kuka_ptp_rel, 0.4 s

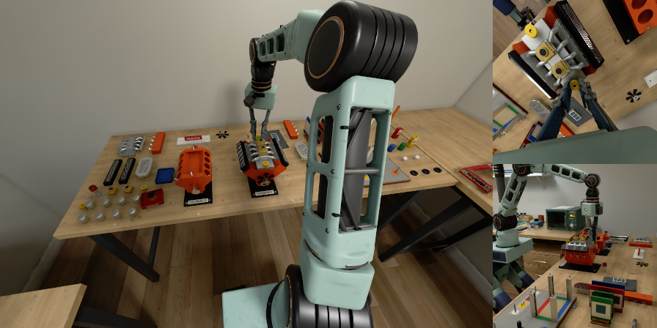R joints 16 30 22 81 -11 72 -151, 571 -11 966, -1 0 -100, 38 92 0, 19. Torso joints 254. Base. Camera 0 123 1393, 70 -11 -71, -15 -99 0

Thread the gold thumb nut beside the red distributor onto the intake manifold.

PTP_REL {A1 0.26, A2 -0.46, A3 0.05, A4 0.74, A5 0.12, A6 -0.34, A7 -0.12}
GRIP(11.7)
